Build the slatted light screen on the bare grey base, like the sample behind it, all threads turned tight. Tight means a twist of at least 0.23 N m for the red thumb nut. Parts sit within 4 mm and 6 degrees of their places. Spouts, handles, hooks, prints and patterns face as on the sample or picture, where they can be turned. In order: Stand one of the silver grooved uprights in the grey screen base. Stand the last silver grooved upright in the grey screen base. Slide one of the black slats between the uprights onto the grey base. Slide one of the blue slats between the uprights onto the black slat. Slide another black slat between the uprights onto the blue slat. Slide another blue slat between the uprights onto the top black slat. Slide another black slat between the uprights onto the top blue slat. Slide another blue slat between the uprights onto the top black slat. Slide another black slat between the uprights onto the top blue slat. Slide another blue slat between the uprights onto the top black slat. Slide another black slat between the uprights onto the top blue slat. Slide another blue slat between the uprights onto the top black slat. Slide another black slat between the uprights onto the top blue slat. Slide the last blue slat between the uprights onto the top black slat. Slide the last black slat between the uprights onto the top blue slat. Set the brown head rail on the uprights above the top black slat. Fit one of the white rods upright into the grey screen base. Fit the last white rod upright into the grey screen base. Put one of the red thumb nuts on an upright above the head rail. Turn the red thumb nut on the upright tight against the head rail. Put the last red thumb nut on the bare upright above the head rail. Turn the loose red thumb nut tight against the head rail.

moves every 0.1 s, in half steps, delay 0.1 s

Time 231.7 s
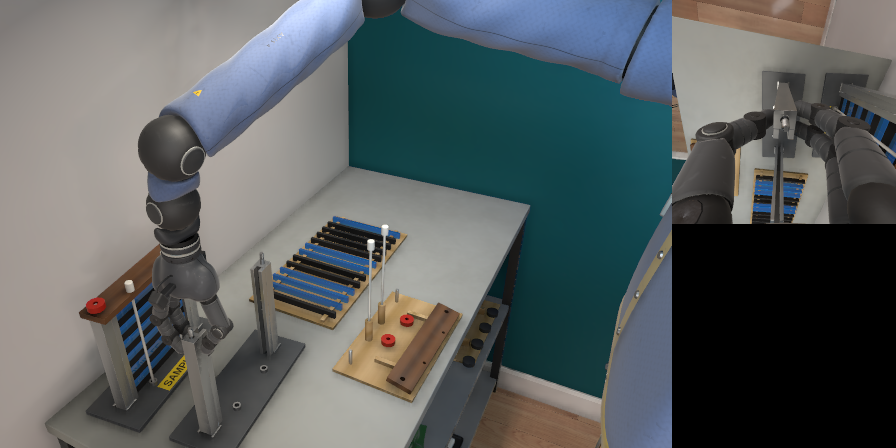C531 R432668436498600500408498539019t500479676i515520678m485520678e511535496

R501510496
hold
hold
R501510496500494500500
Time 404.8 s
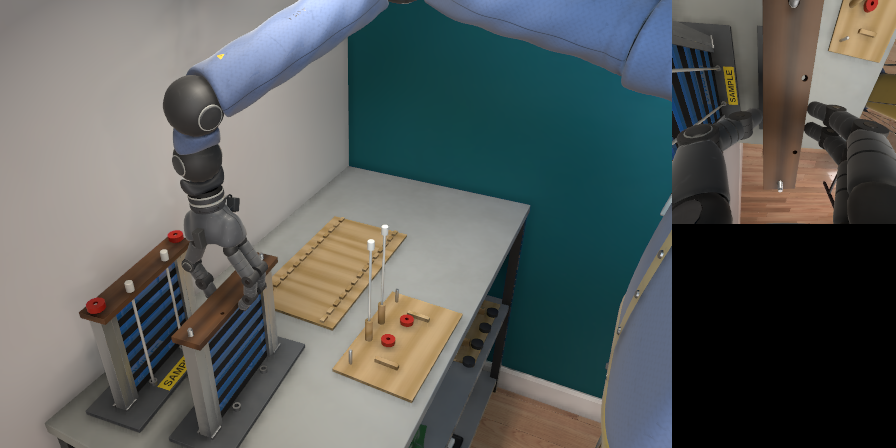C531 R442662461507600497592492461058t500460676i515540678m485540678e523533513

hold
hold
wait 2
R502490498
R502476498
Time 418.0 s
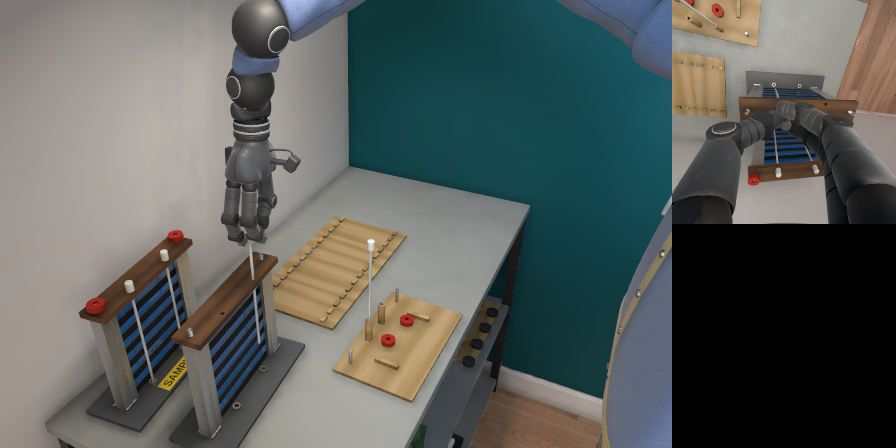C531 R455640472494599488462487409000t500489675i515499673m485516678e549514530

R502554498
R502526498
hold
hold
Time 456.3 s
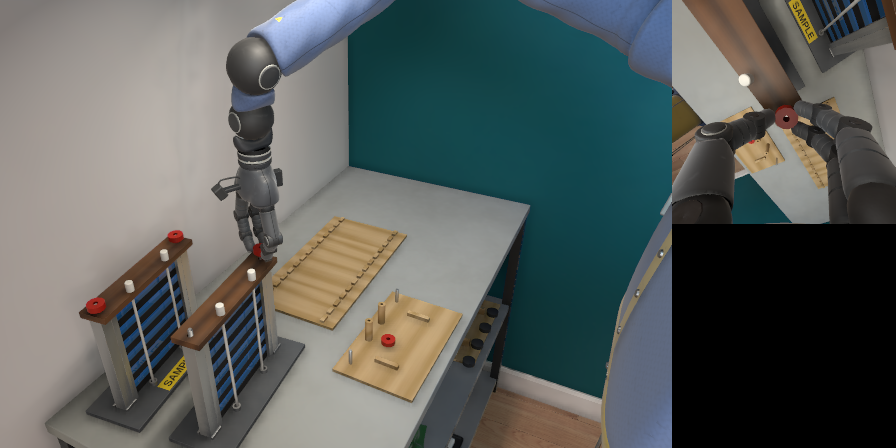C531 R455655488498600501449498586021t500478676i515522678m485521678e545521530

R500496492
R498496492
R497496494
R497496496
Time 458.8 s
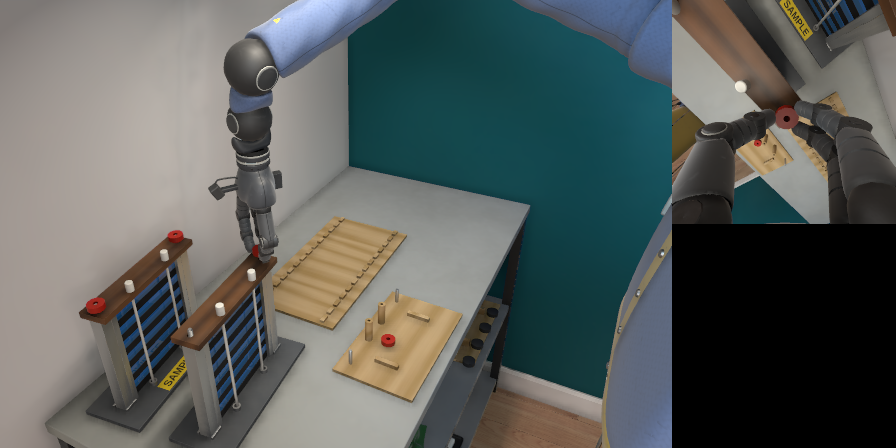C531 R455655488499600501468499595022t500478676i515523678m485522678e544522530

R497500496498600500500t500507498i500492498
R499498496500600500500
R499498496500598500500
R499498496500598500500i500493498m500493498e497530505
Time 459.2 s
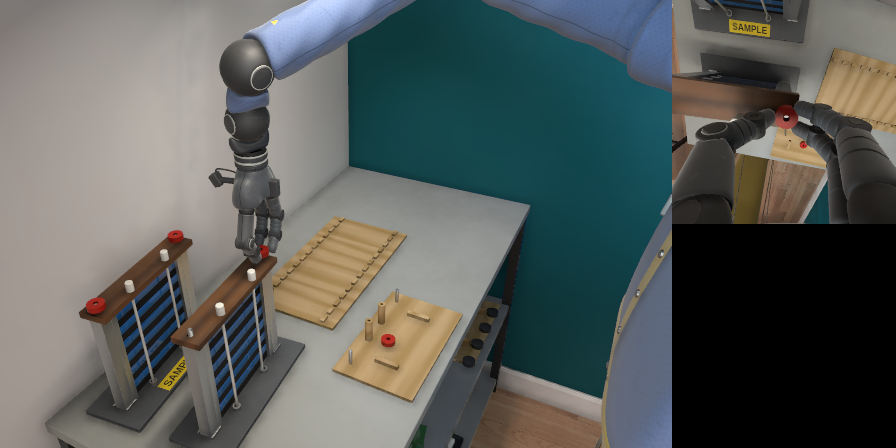C531 R454656488500600500540500591022t500478677i515522678m485522678e545530533

R500498498502598500500
R500498498502600500500
R500498498500600500500
R500498498500598500500
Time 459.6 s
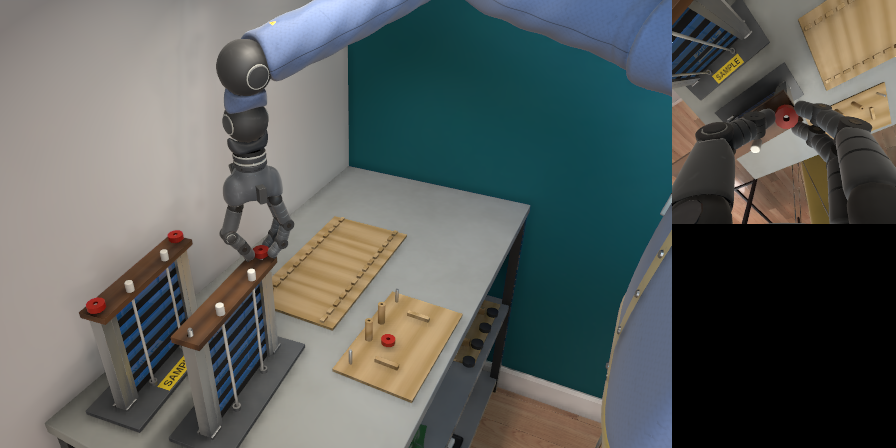C531 R454656488500600500587500550022t500478677i515522678m485522678e545535534

R502498500500598500500e501530506
R502498500500598500500
R502498498500600500500
R502498500500600500500e498528502
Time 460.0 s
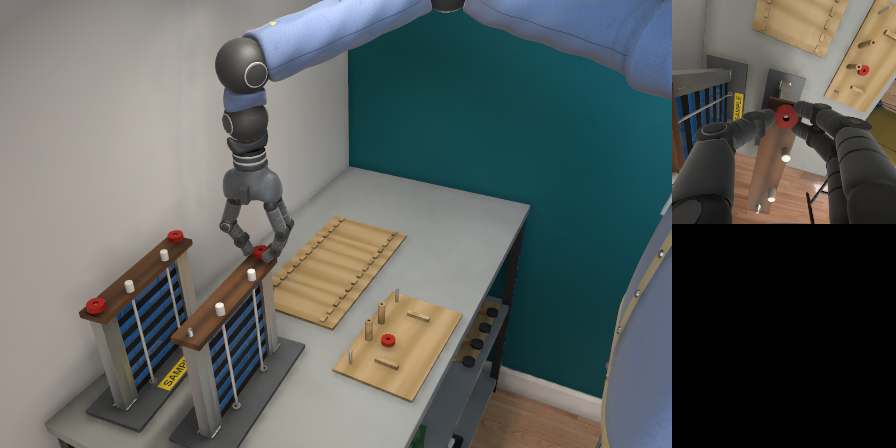C531 R454656489500600500595500470022t500477677i515522678m485521678e546541536

R504498499500598500500
R504498497500598500500
R504498497500598498500e498522500
R504498497500596498500
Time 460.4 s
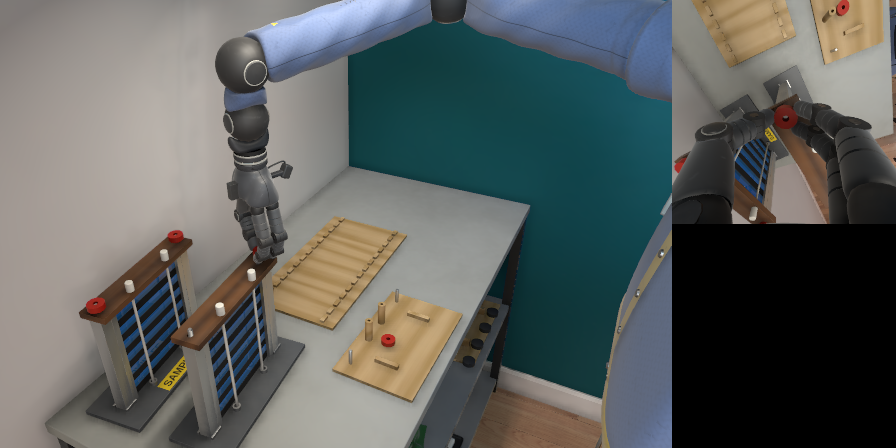C531 R454656489500600500551500414022t500477677i515522678m485521678e547547537

R506498497502592500500
R506498497502590500500e500494500
R505498495500592500500e497486496
R505496495500596500500
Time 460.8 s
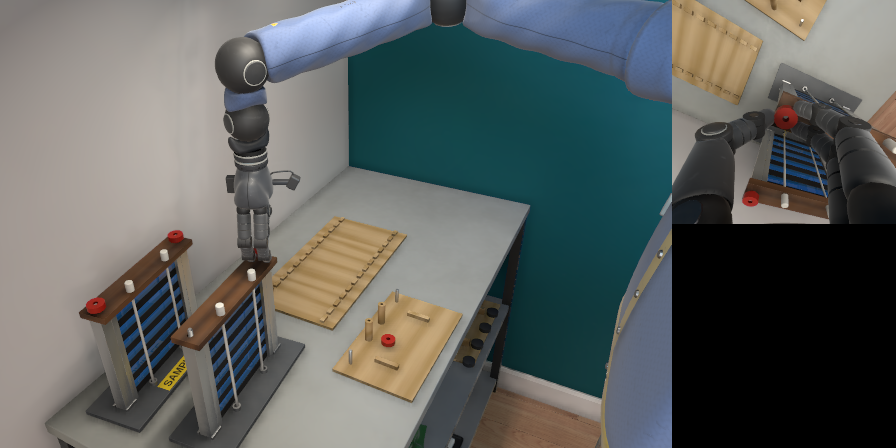C531 R454656489500600500493500400022t500477677i515522678m485521678e547548538

R505498495500594500500
R505498495500590498500e498494498
R505498493498590500500e497484496
R505498493500592500500
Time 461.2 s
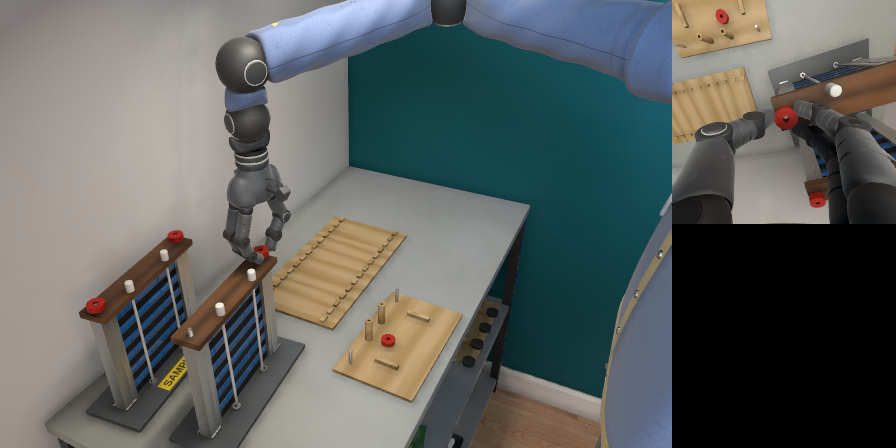C531 R455656489500600500426500433022t500477677i515522678m485521678e547548538

R505496493500596500500
R503498493500592500500e500512502
R502498491500590500500e495486495
R502498491500590500500e495492495
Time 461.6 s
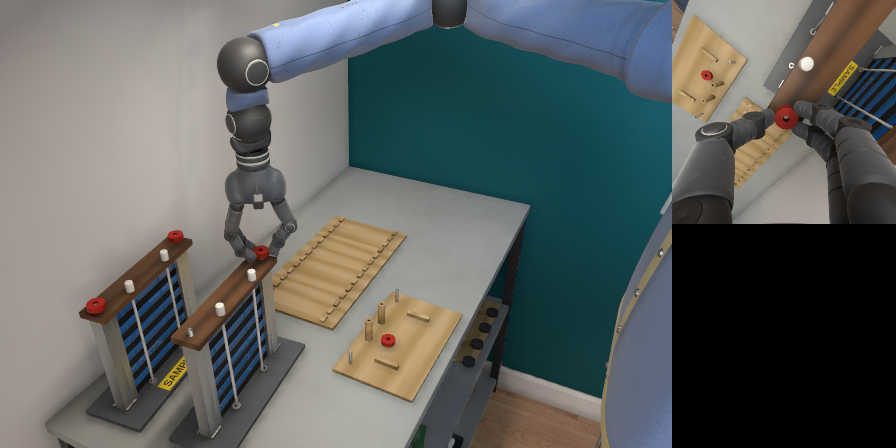C531 R455656489500600500401500488022t500477677i515522678m485522678e548549538

R500498492500594500500
R500496492500590500500
R501498494500558500500
hold
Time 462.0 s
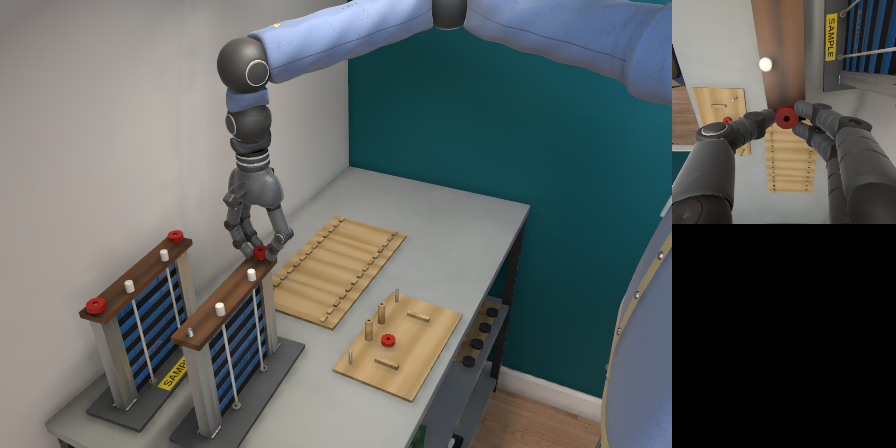C531 R455656488500600500418500557022t500478677i515523678m485522678e548550538

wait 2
Rt500503499i500497499m500496499
Rt500499500i500499500m500499500
Rt500498500i500501500m500501500
Rt500497500i500503500m500503500
Rt500496500i500504500m500504500
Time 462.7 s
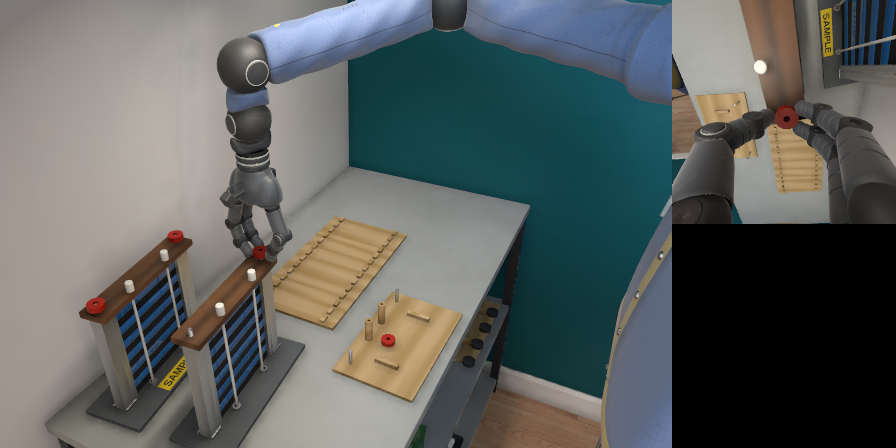C531 R455656488500600500420500560025t500476677i515524678m485523678e548551538

Rt500495500i500505500m500505500
Ri500503500
Ri500501500m500502500
hold
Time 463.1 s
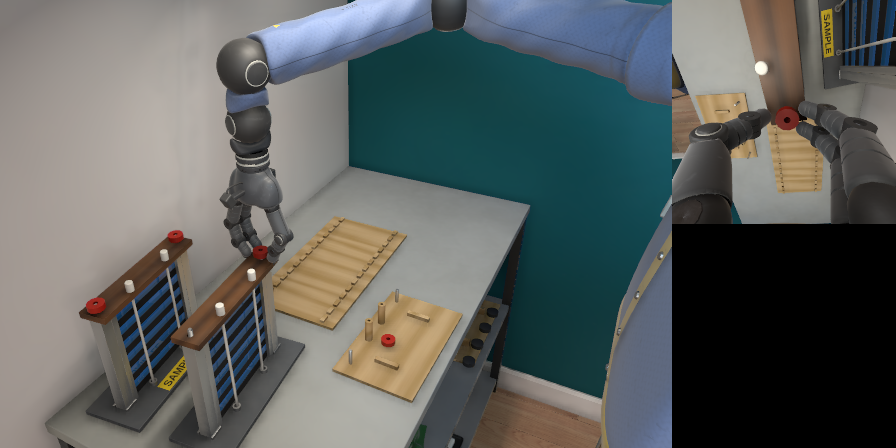C531 R455657488500600500420500560035t500471677i515528678m485529678e548551538

hold
R502494498500480500500
R502490498500440500500e500486500
R502488498500414500500e495462493
R502488498500406500500e494440489
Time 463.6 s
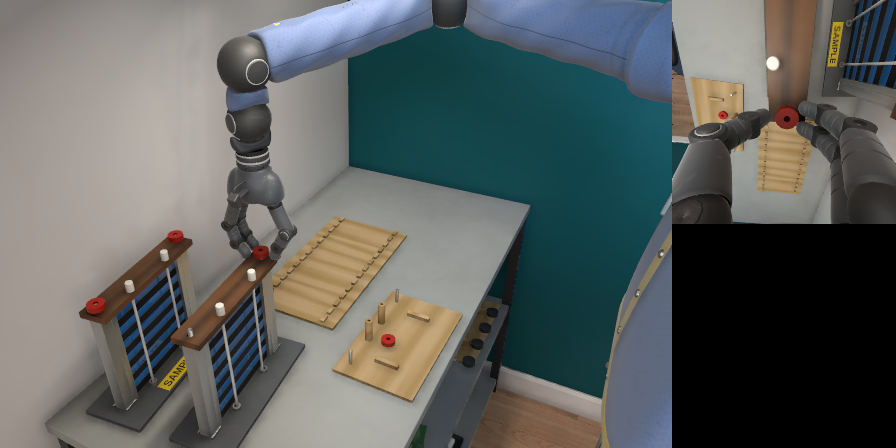C531 R455655488500600500406500535035t500471677i515528678m485529678e548549538

R502492500500406500500e496452491
R500492502500406500500e497468493
R502498500500404500500e497480494
R500496500500404500500
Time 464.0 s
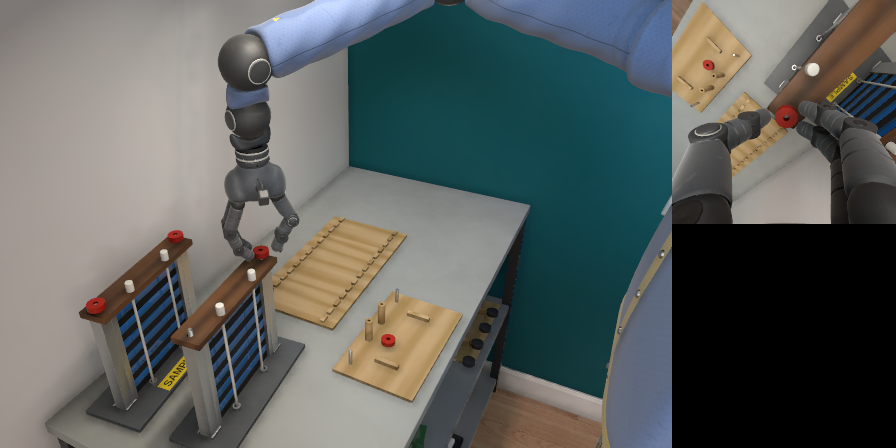C531 R455655489500600500406500467035t500471677i515528678m485529678e547538536

R500496500500402500500e494478491
R500496498500402500500
R500496498500400500500e494472489
R499498496500402500500
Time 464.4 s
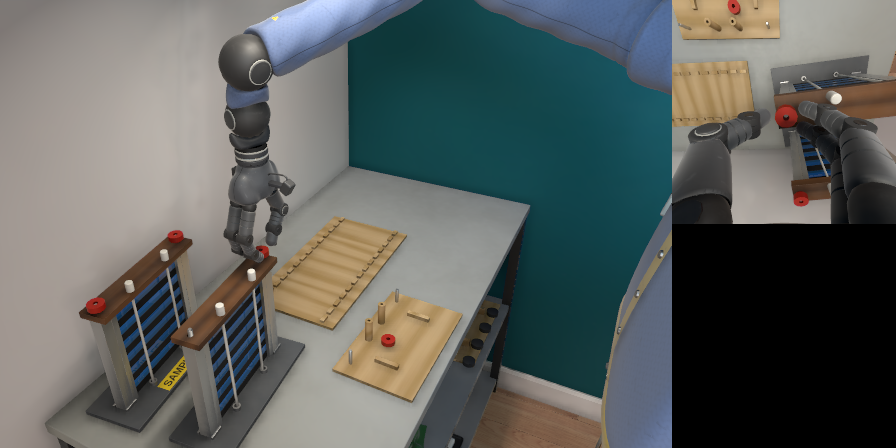C531 R455654489500600500452500412035t500471677i515528678m485529678e546533535

R499496496500406500500
R500498498500412500500
R498498498500410500500
R497496496500406500500
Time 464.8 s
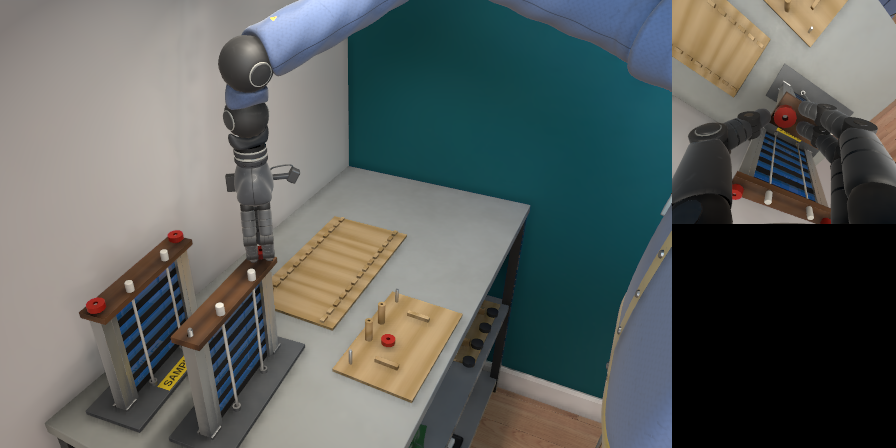C531 R455655489501600500519500402035t500471677i515528678m485529678e545528532

R499496494500400500500
R501498494500400502500
R499496496500400502500
R499496496500400500500e491474483
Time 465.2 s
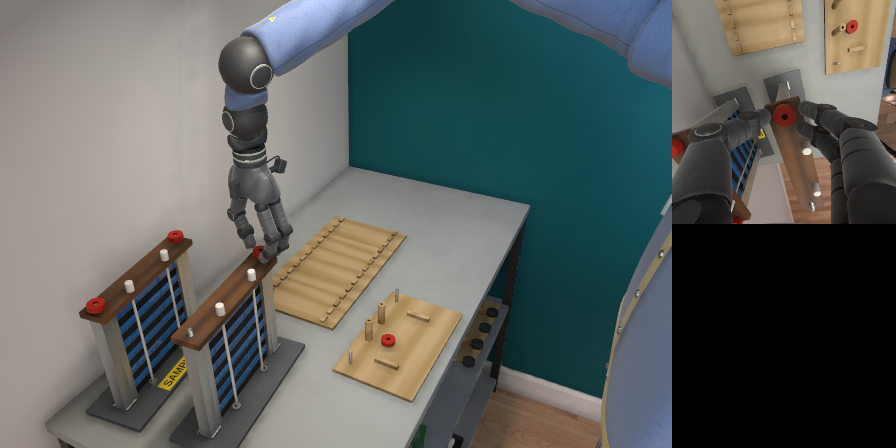C531 R454655489500600500580500440035t500471677i515528678m485529678e544523530

R501498496500398500500
R500496492500398500500e490468480
R501496494500398500500e490468478
R501496494500400500500
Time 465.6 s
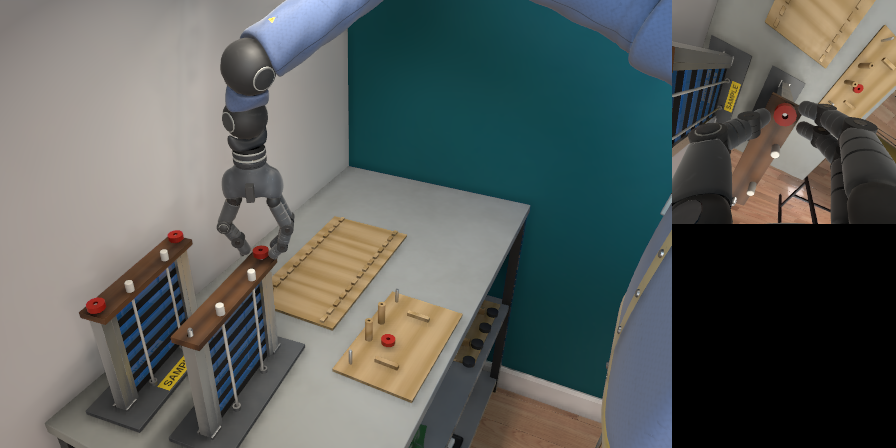C531 R454655488500600501599500511035t500471677i515528678m485529678e542516526

R503498495500398500500e492472479
R504496497498400500500
R505496495498400500500e489470476
R503498495500398500500
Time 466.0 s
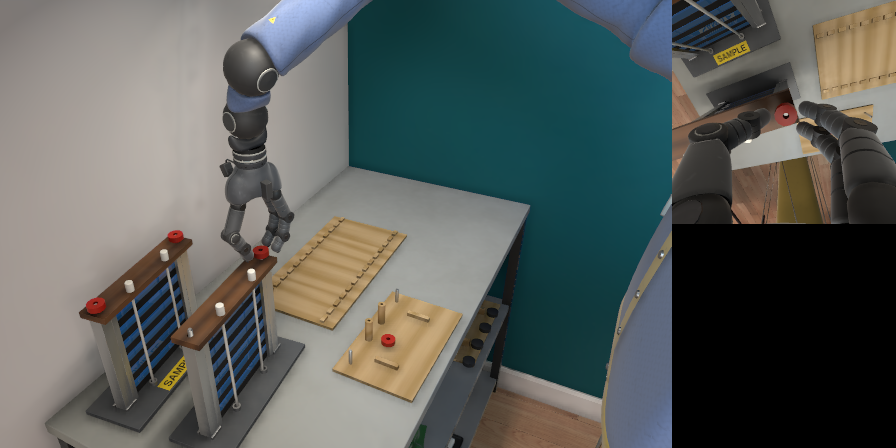C531 R454655488500600500565500576035t500471677i515528678m485529678e541508521

R503500495500396502500
R503504495500396500500
R504504497500394500500e483474467
R504506497500400500500
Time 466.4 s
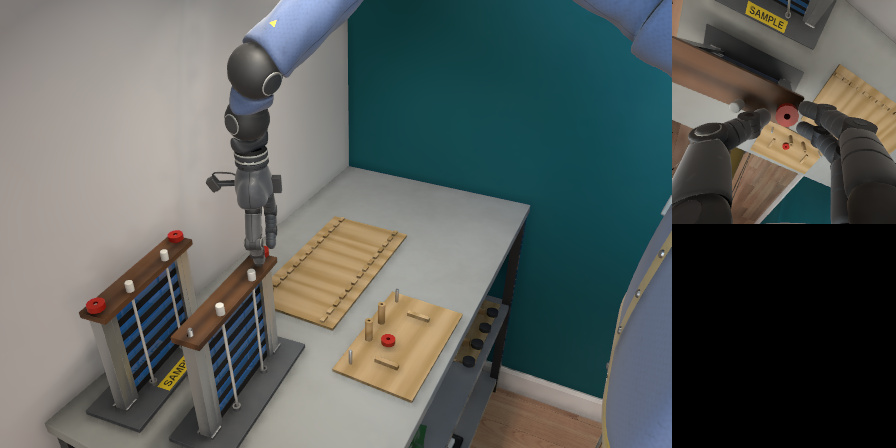C531 R455655488500600500503500600035t500471677i515528678m485529678e538501515

R504502497500438500500
R504500497500478500500
hold
hold
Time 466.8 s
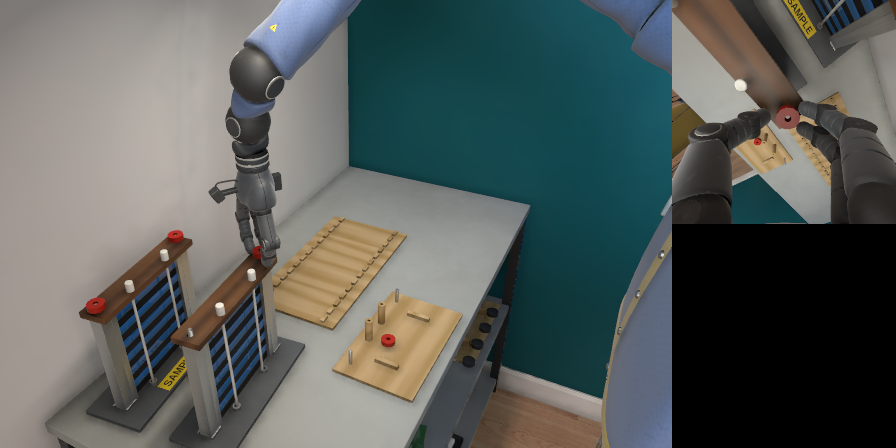C531 R455657488500600500457500590035t500471677i515528678m485529678e536497510

Rt500504500i500495500m500495500
Rt500505500i500494500m500494500
Rt500505500i500494500m500494500
Rt500505500i500500499m500494500
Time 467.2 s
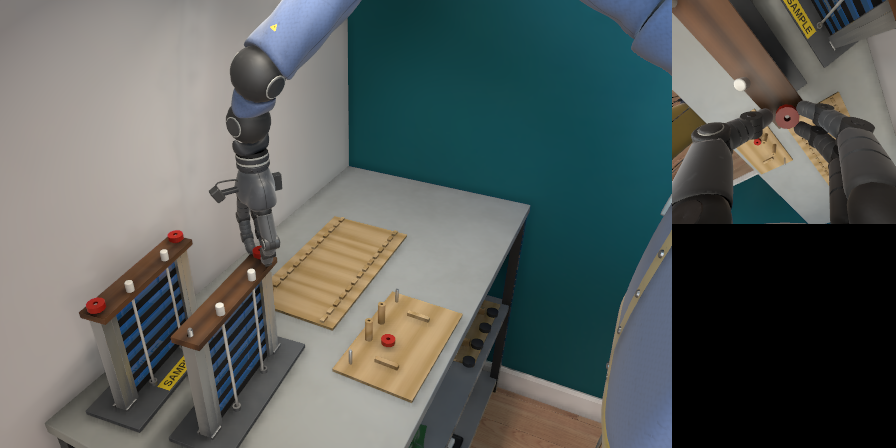C531 R455657488500600500457500590029t500474677i515526679m485525678e536497510

Rt500505500i500500499m500494500
Rt500505500m500499499
Rt500501500i500499500m500498499
Rt500503498i500496499m500495498
Rt500505498i500493499m500492498
Ri500494498m500493498
R501496496500508500500
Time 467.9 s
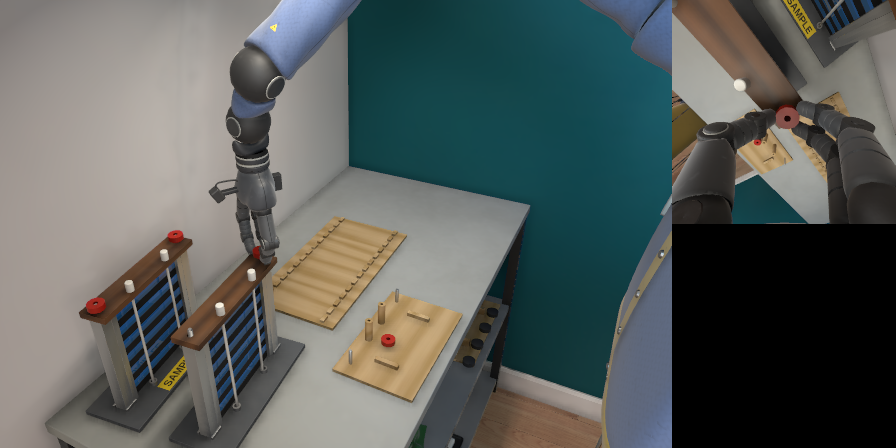C531 R455657488500600500457500590022t500479676i515526678m485522678e536497510

R499496496500542500500e505532526
R497498494500580500500t500505498
R497498496500598500500t500506498m500493498
R495498497500602500500t500507498i500494499m500492498
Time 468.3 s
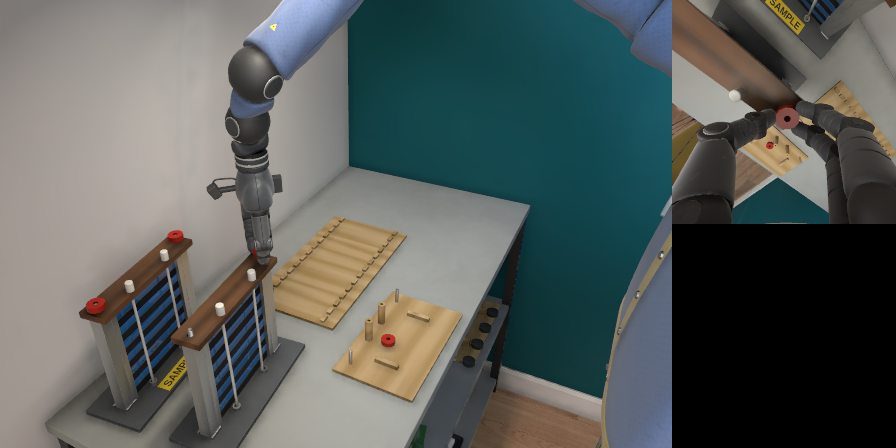C531 R455657488500600500486500599021t500480676i515525678m485521678e538501514

R497498496500602500500
R498496498502604500500m500493498e505540526
R498498498502602500500t500507497
R498498498502602500500
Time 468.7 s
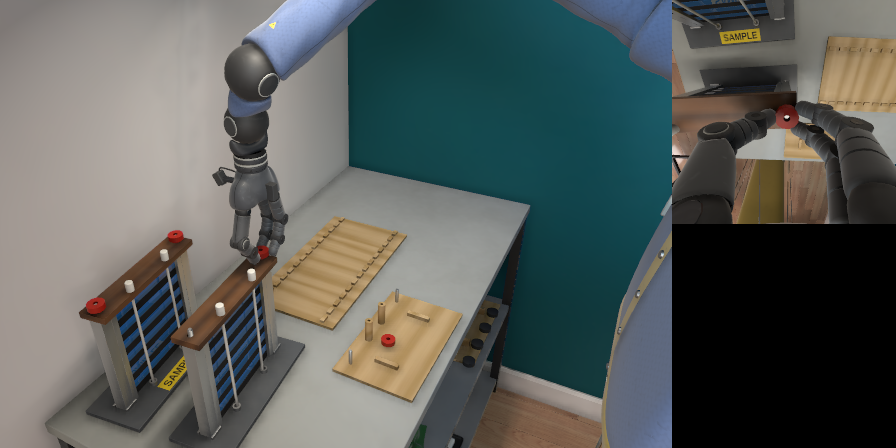C531 R454657488500600500558500582020t500479677i515524678m485520678e540510521

R500498500500602500500e507540523
R500498500500602500500
R500496500502602500500
R502496500502602500500
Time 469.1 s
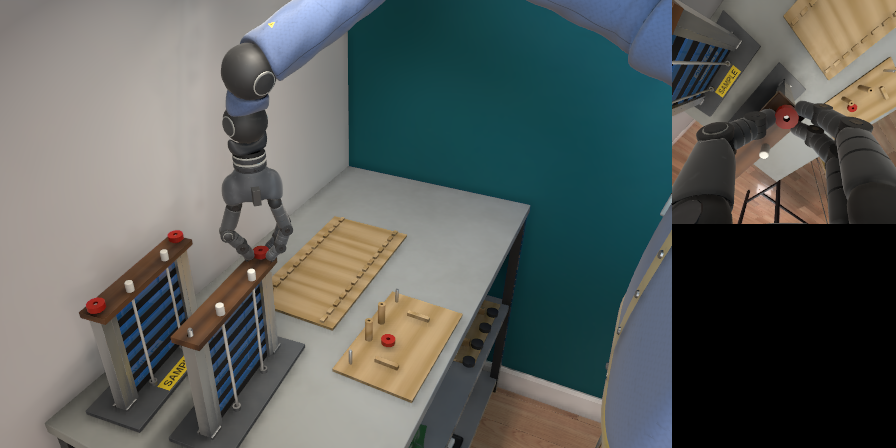C531 R454657488500600500596500529020t500479676i515524678m485520678e542517526

R502498500500602500500e505536517
R502498500500602500500
R504496499502602500500
R504496499502602500500
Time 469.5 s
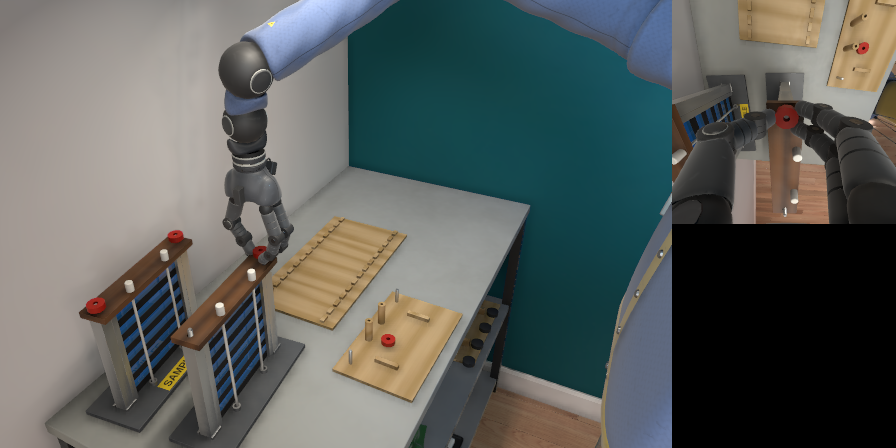C531 R453657489500600500585500447020t500479676i515523678m485520678e543525530

R506498499500602500500e505536513
R506496497500602500500
R506496497500602500500e502530508
R506496497500600498500
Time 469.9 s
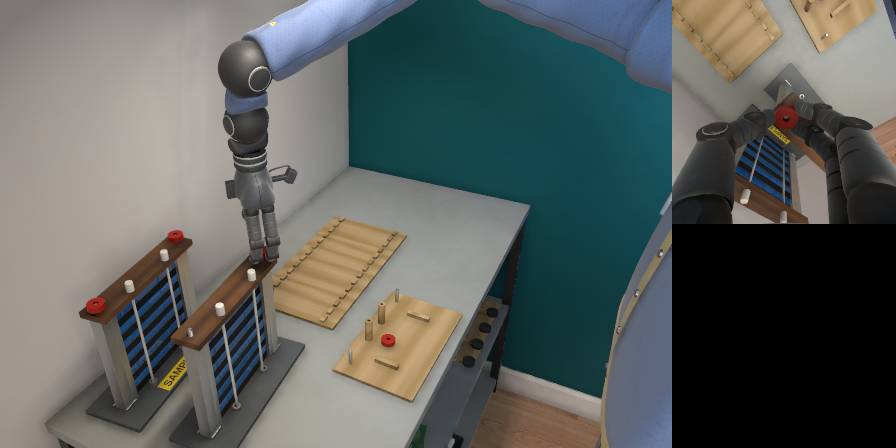C531 R454657489500600500526500403020t500478676i515523678m485520678e545532533

R505496495500598498500
R505498495500598500500e502532508
R505496493500598500500
R505496493500598500500
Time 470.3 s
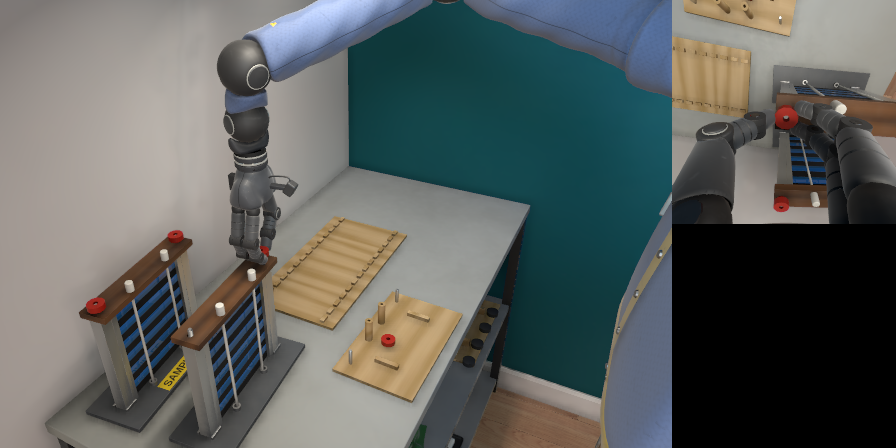C531 R454657490500600500454500411020t500479676i515523678m485520678e546538536

R504496491500598500500e501528504
R504496491500596500500e501524504
R502496491500598500500e501526504
R502496489500598498500e498528502
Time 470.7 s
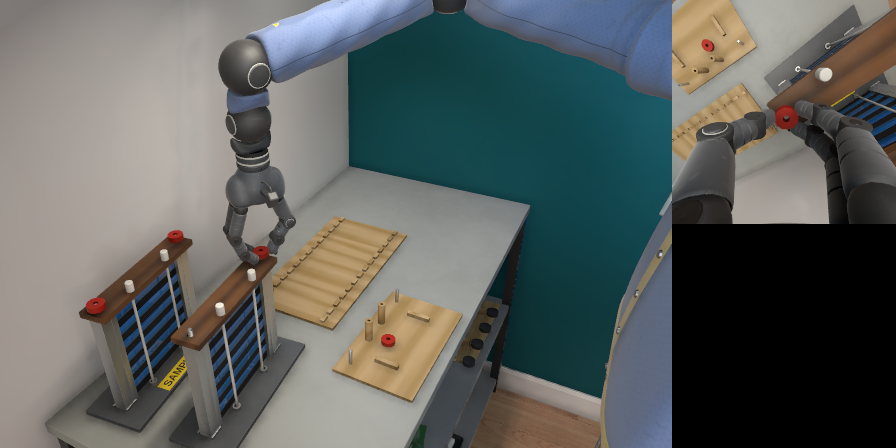C531 R455657489500600500407500463020t500479676i515523678m485520678e547543537

R500496490500596498500e498530502
R500496490500596500500e498524500
R500496490500574500500
R500496492500534500500
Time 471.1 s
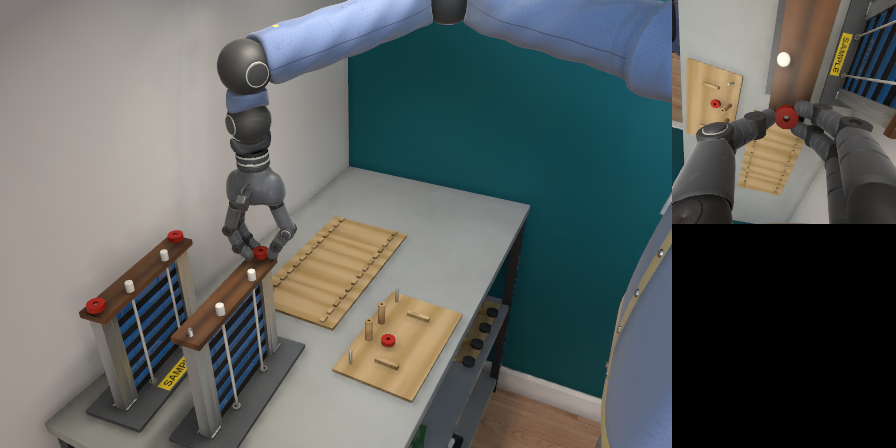C531 R455657489500600500406500534020t500479676i515523678m485520678e548548538

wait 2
Rt500505499i500497499m500495499
Rt500501500i500499500m500499500
Rt500499500i500501500m500501500
Rt500498500i500502500m500502500
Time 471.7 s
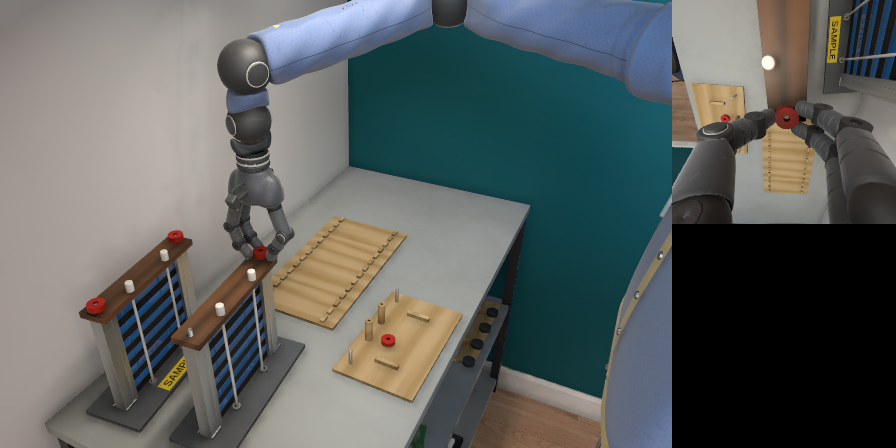C531 R455657489500600500413500549022t500478677i515525679m485521679e548549538

Rt500497500i500503500m500503500
Rt500495500i500504500m500505500
Rt500494500i500504500m500507499
R499498496i500501500m500507499
Rm500503500
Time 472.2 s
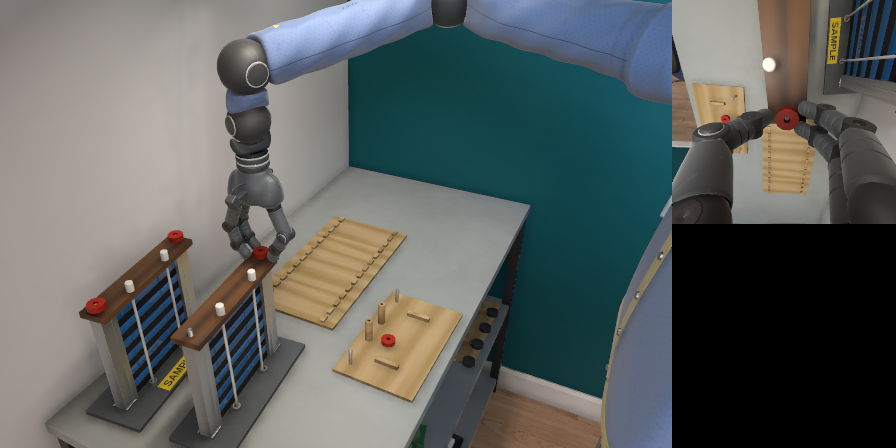C531 R455657488500600500412500548030t500474677i515528679m485525679e547549538

hold
R502496498500490500500m500499500
R504492497500456500500
R504486499500422500500
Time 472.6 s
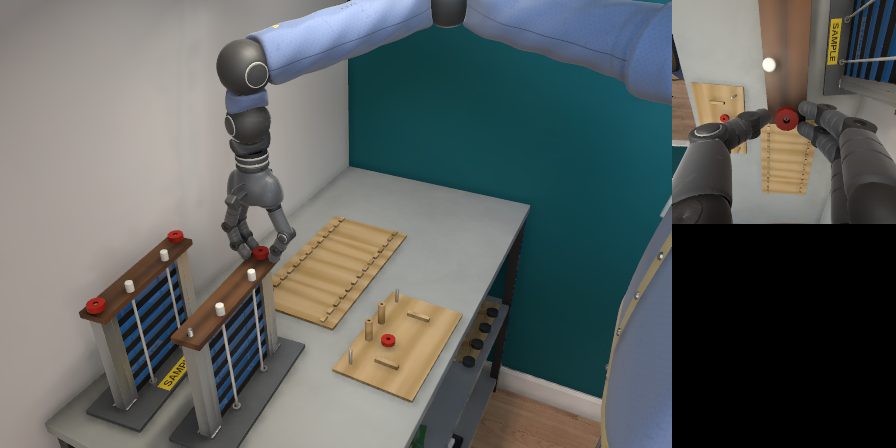C531 R455657488500600499411500546036t500471677i515528679m485529678e547549538

R502486500500406500500m500499500e500476498
R500490500500404500500e500472498
R500492498500400502500e497474494
R502496500500402500500e497480494
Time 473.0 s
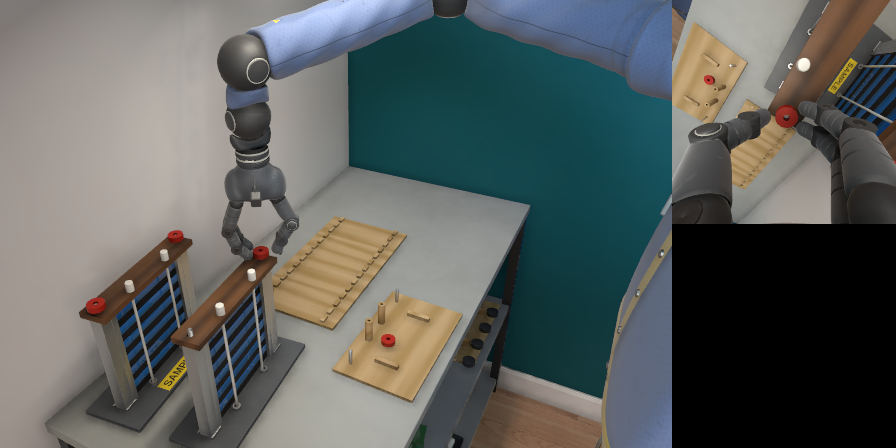C531 R455655489500600499401500484035t500471677i515528679m485528678e547543537

R500496500500402500500
R498496498500402500500
R500498498500402500500e492480491
R498496498500404500500
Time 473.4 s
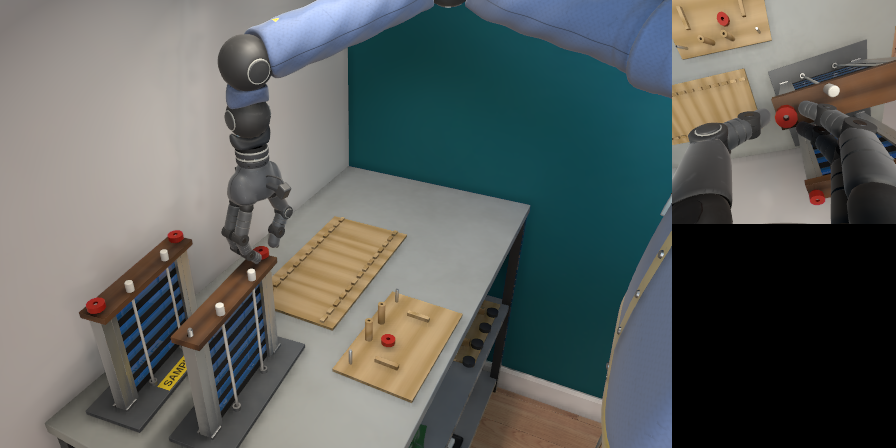C531 R455655489501600500438500422035t500471677i515528679m485528678e547539536

R500496498500404500500e494476491
R499498496500402500500
R497496496500400502500e494472489
R499498496500400502500
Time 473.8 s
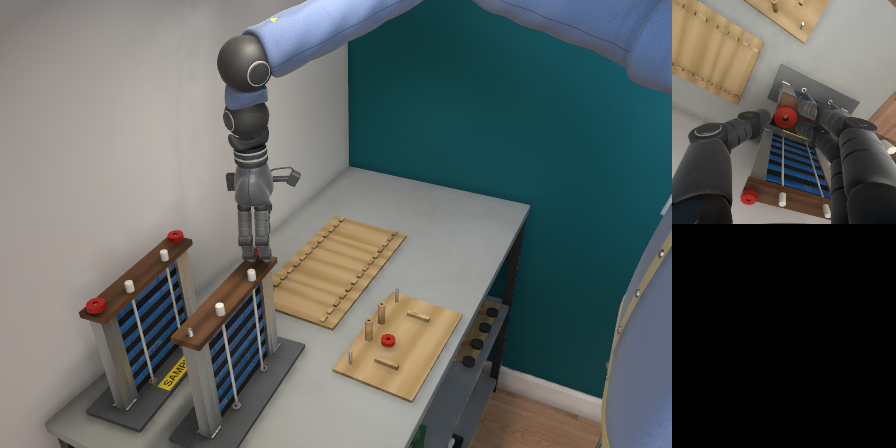C531 R455655489501600500496500400035t500471677i515528679m485528678e546533534

R499496496500400500500
R499496494500398500500e491474485
R499496494500398500500
R501496496500398500500
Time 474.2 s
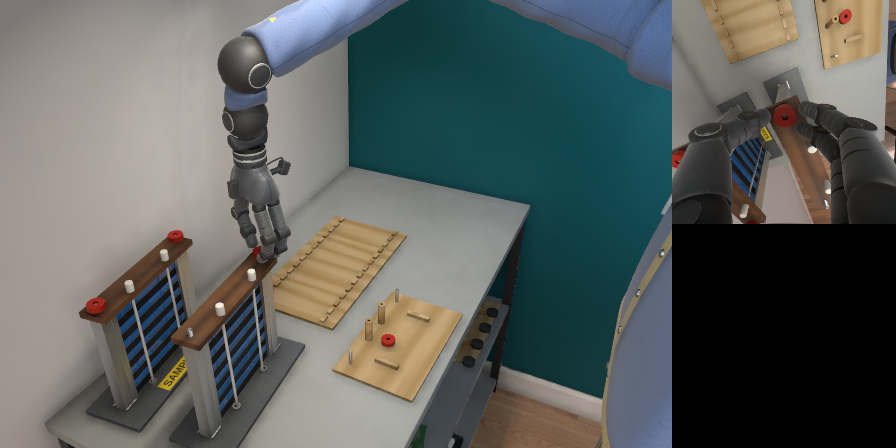C531 R454655489500600500572500431035t500471677i515528679m485528678e544526531

R501498496500398500500e493472485
R501496494500398502500
R501496494500400500500
R501496496500398500500e490470480
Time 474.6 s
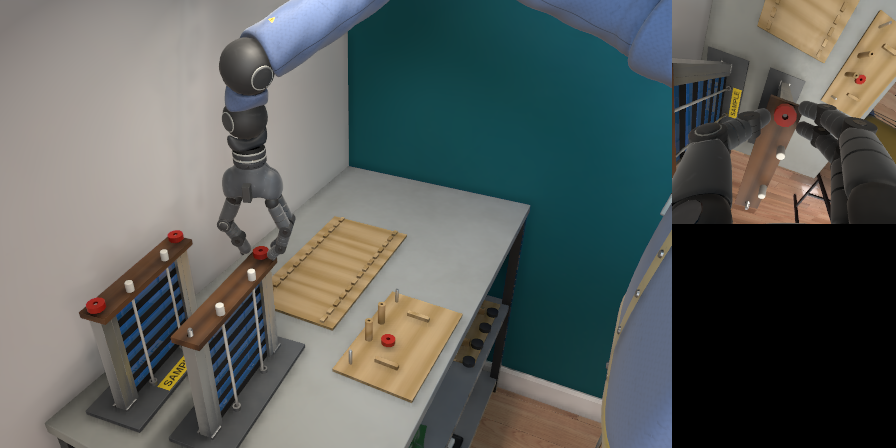C531 R454655489500600500599500489035t500471677i515528679m485528678e543519528

R501498496500398500500
R503496493500398500500
R505498493498398500500e492470479
R504498497498398500500
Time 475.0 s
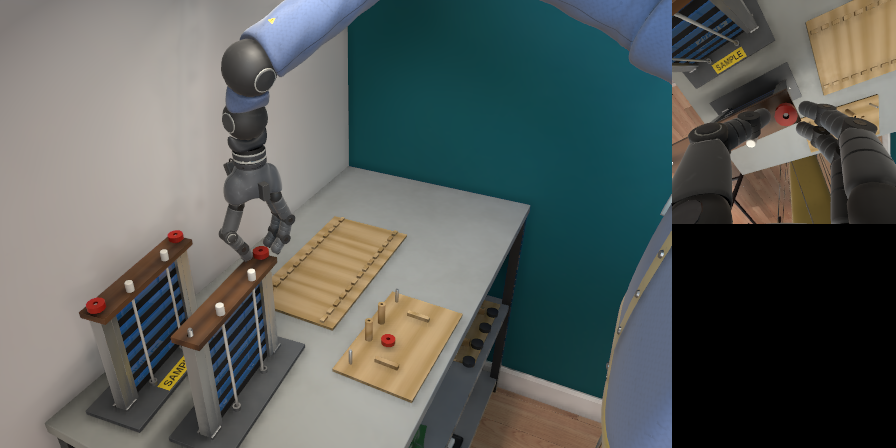C531 R454655488500600500574500568035t500471677i515528679m485528678e541512523

R506500497500400500500
R504502497500398502500
R504504497500398500500e486474472
R504506497500400500500
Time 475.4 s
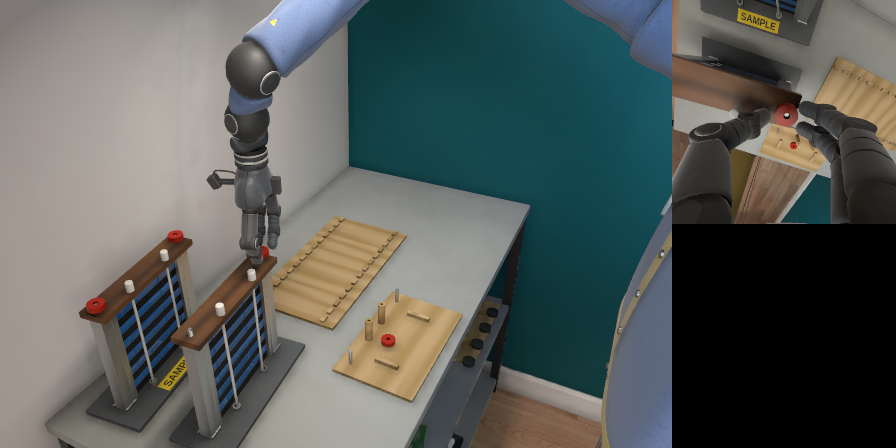C531 R455656488500600500507500600035t500471677i515528679m485528678e540505518

R504502497500428500500
R502500498500470500500
hold
R502498498500500500500
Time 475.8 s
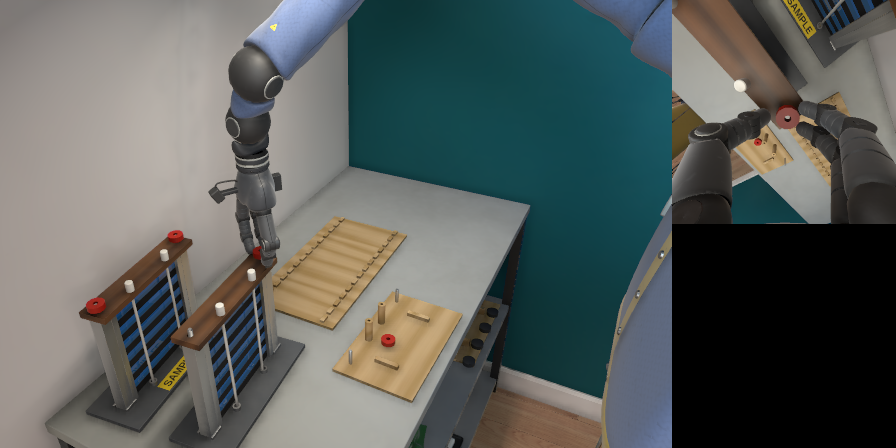C531 R455657488500600500457500590035t500471677i515528679m485528678e538500513

hold
Rt500502500i500497500m500498500
Rt500505500i500494500m500495500
Rt500505500i500494500m500495500
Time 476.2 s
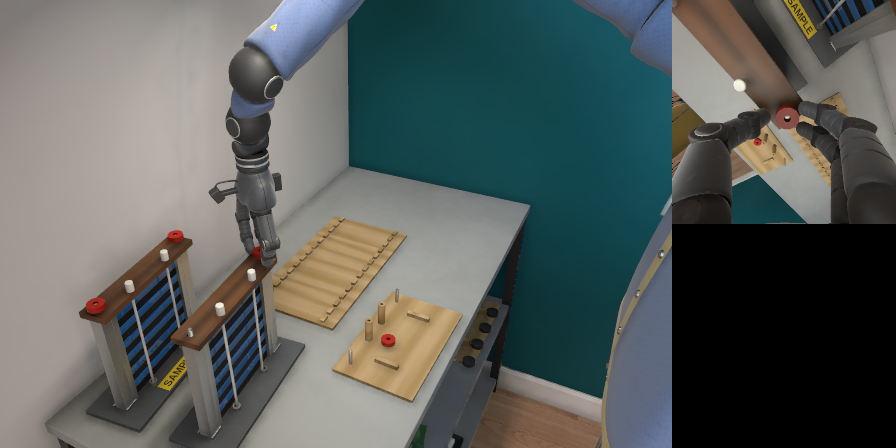C531 R455657488500600500457500590034t500471677i515528679m485528678e538500513

Rt500505500i500494500m500495500
Rt500505500i500499499m500495500
Rt500505500m500498500
Rt500502500m500500499
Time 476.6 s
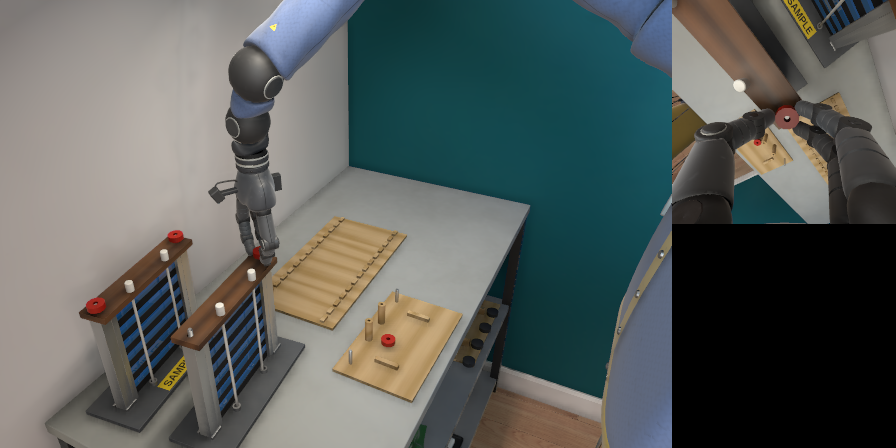C531 R455657488500600500457500590023t500478677i515524679m485523679e538500513

Rt500502499i500494499m500497499
Rt500505498i500492498m500493498
Rt500507497i500490498m500491498
R502496498500502500500i500492498m500493498
R499496494500530500500i500492498m500493498e509544535
R497498494500570500500e519584566
